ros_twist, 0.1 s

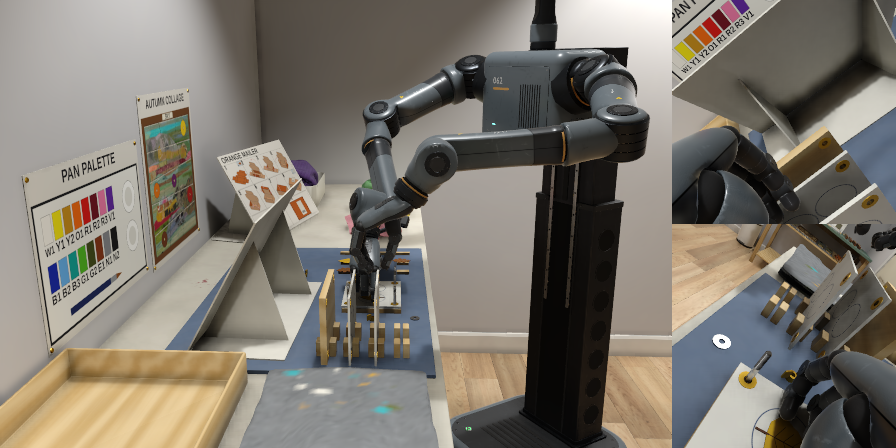R 590 69 25, -2 3 -100, 61 79 1, 18, tips 17 22 108, 26 69 109, 6 44 73, -13 40 64. L 688 254 180, 0 0 -100, -84 54 0, 13, tips 17 -32 123, 25 -61 125, 6 -61 125, -14 -61 121. Base. Camera 1276 1236 557, -44 -86 -26, -89 46 -2

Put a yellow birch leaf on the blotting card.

right_twist: {linear: {x: 0.000, y: 0.000, z: 0.000}, angular: {x: 0.00, y: 0.00, z: 0.00}}
right_gripper: {position: 0.020}
right_thumb: {thumb_x: -0.002, thumb_y: -0.009, thumb_z: 0.007}
right_index: {index_x: 0.000, index_y: 0.015, index_z: 0.004}
right_middle: {middle_x: 0.000, middle_y: 0.000, middle_z: 0.016}
right_ring: {ring_x: 0.000, ring_y: 0.000, ring_z: 0.010}
left_twist: {linear: {x: 0.000, y: 0.000, z: 0.000}, angular: {x: 0.00, y: 0.00, z: 0.00}}
left_gripper: {position: 0.012}
left_thumb: {thumb_x: 0.000, thumb_y: 0.000, thumb_z: 0.000}
left_index: {index_x: 0.000, index_y: 0.000, index_z: 0.000}
left_middle: {middle_x: 0.000, middle_y: 0.000, middle_z: 0.000}
left_ring: {ring_x: 0.000, ring_y: 0.000, ring_z: 0.000}
cmd_vel: {linear: {x: 0.000, y: 0.000}, angular: {z: 0.00}}
